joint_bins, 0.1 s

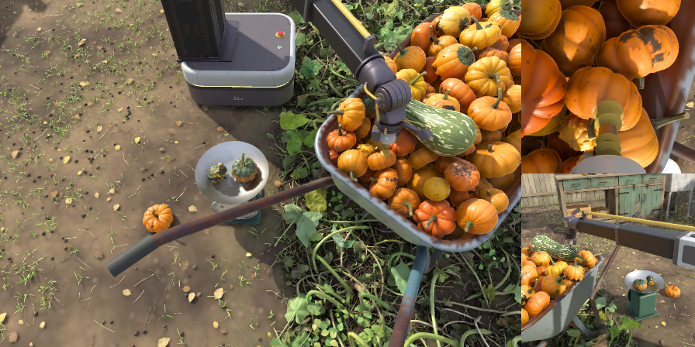R joints 62 87 242 247 1 -71 136, 529 -902 579, 14 -24 -96, -33 -92 19, 0. Torso joints 306. Camera 244 -1461 1393, -7 51 -86, 100 6 -4

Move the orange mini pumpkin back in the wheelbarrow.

128 129 128 128 128 128 128 255 128
